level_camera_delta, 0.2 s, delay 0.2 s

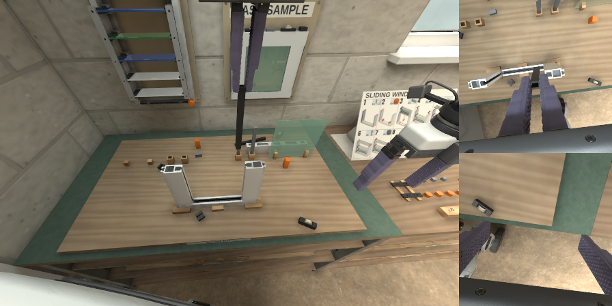R 389 338 227, 0 100 0, 100 0 7, 128. L 24 127 306, -2 99 15, 100 1 7, 13. Base. Head 10 46. Camera 569, 0 72 70, 100 0 0

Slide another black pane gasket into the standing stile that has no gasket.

R500500500 L530526477500500500487 B500500500 E499500
